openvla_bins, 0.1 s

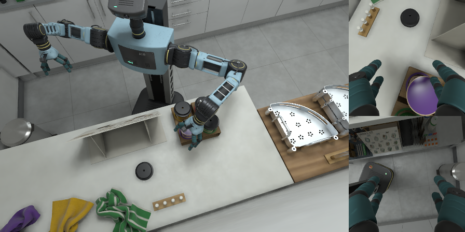R -630 -253 1116, 6 64 76, -99 14 -4, 103, tips 19 -60 131, 19 60 132, -19 60 131, -19 -60 131. L 54 102 980, -37 61 70, -58 -74 34, 97, tips 19 57 131, 19 -57 131, -19 -57 131, -19 57 131. Base. Camera 1087, -2 -41 -91

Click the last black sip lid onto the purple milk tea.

128 128 128 128 128 128 237 128 128 128 128 128 128 128 128 128 128 128 128 111 140 126 126 129 134 223 128 128 128 128 128 128 128 128 128 128 128 128 128 128 128
